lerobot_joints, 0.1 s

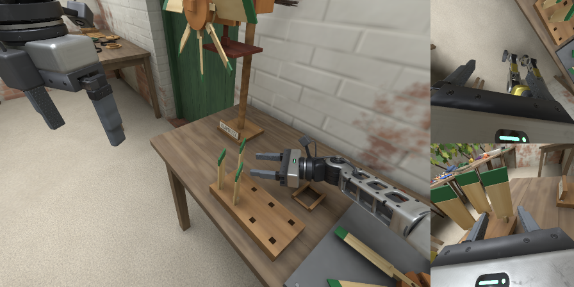R joints 59 14 -76 44 -32 54 -101, 559 48 114, 5 96 -26, 100 -5 1, 64. L joints 5 119 23 127 -50 92 -137, 278 294 376, 0 0 -100, 0 -100 0, 110. Torso joints 456. Base. Camera 120 29 539, 73 26 -63, 34 -94 0
{"right_j1.pos": 59.0, "right_j2.pos": 14.0, "right_j3.pos": -75.9, "right_j4.pos": 44.3, "right_j5.pos": -31.8, "right_j6.pos": 54.2, "right_j7.pos": -101.3, "right_grip.pos": 58, "left_j1.pos": 4.6, "left_j2.pos": 119.5, "left_j3.pos": 22.8, "left_j4.pos": 127.3, "left_j5.pos": -50.3, "left_j6.pos": 91.7, "left_j7.pos": -137.3, "left_grip.pos": 100, "t1.pos": 455.6, "forward.pos": 0.0, "left.pos": 0.0, "turn_left.pos": 0.0}

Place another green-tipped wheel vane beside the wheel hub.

{"right_j1.pos": 58.9, "right_j2.pos": 10.5, "right_j3.pos": -75.7, "right_j4.pos": 40.3, "right_j5.pos": -31.8, "right_j6.pos": 54.7, "right_j7.pos": -101.9, "right_grip.pos": 58, "left_j1.pos": 4.7, "left_j2.pos": 119.4, "left_j3.pos": 22.8, "left_j4.pos": 127.3, "left_j5.pos": -50.3, "left_j6.pos": 91.7, "left_j7.pos": -137.3, "left_grip.pos": 100, "t1.pos": 455.6, "forward.pos": 0.0, "left.pos": 0.0, "turn_left.pos": 0.0}
